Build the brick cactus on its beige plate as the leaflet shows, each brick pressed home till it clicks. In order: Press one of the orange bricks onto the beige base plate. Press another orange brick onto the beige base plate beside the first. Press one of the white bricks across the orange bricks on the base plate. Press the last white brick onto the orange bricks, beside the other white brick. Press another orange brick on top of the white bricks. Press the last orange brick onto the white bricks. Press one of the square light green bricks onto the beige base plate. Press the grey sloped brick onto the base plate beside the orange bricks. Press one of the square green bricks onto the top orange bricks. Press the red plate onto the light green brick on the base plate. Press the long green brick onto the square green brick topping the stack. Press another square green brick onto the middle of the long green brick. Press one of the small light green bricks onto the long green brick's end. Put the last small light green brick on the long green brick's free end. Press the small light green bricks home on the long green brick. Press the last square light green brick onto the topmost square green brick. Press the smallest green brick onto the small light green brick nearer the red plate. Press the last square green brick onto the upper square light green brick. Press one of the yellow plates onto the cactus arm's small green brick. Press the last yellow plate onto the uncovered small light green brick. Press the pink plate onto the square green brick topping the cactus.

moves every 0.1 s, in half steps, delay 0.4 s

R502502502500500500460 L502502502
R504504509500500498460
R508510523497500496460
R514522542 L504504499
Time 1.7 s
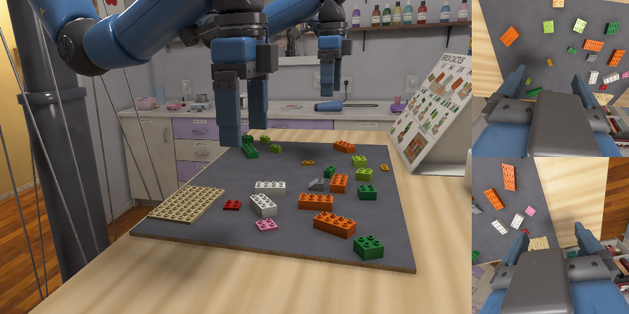C517 R503532380500600500460500408094e438498420 L558531478500600500460500408094e490492516

R518532564501500504467
R523538581503500504500
R524542591
R523544593
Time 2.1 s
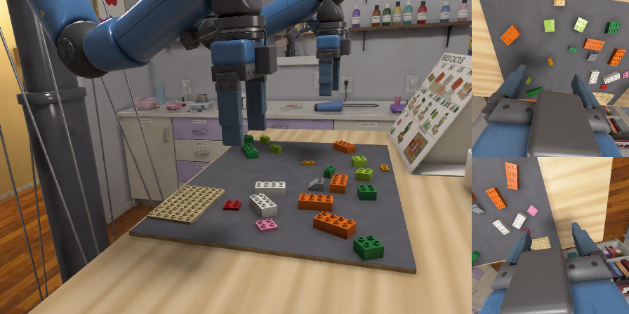C517 R504534385502600499460500408068e437500423 L557531478500600500460500408094e490492516

R525544595
R525544595
R525544593
R525546593
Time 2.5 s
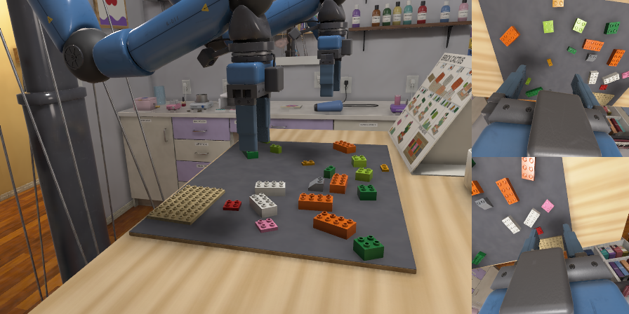C517 R508542403500600500460500408050e436502430 L558531478500600500460500408094e490492516

R525546593
R525544593
R525542593
R522540588500502500500
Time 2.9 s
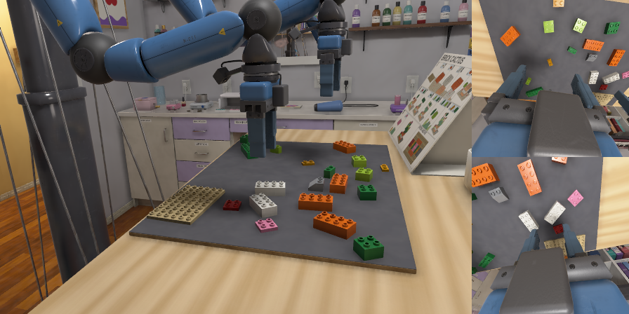C517 R513552424500600500460500408050e436503438 L558531478500600500460500408094e490492516

R520536578
R517530560
R513520540
R510510521502500500500
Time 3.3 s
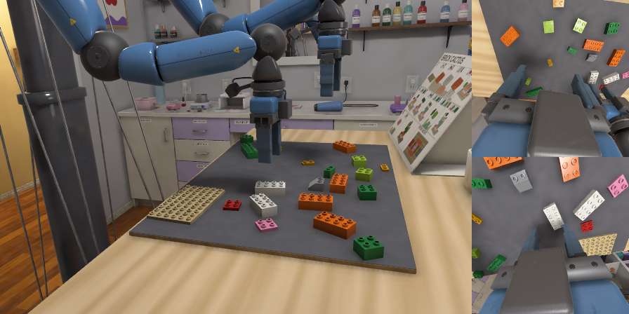C517 R517561444500600499460499409050e439502445 L558531478500600500460500408094e491492516

R503506508
hold
hold
hold
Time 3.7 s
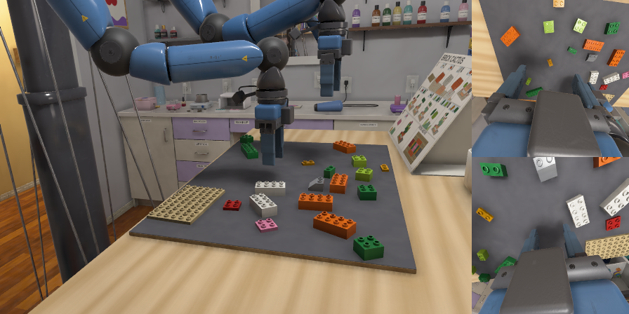C517 R520565454500600500459500409050e442500448 L558531478500600500460500408094e491492516

hold
R504504501
R508504501
R508504501
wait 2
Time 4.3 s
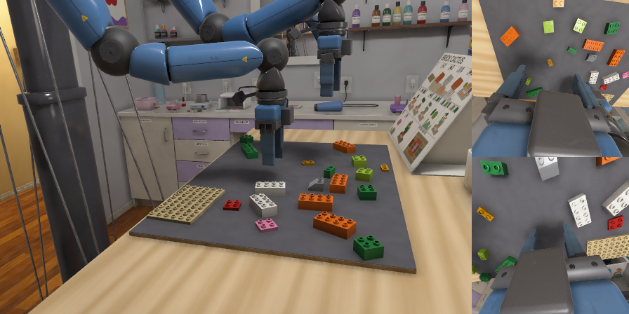C517 R519565454500600500459500409050e441500448 L558531478500600500460500408094e491492516

hold
B502497501
B507490502
B514481505
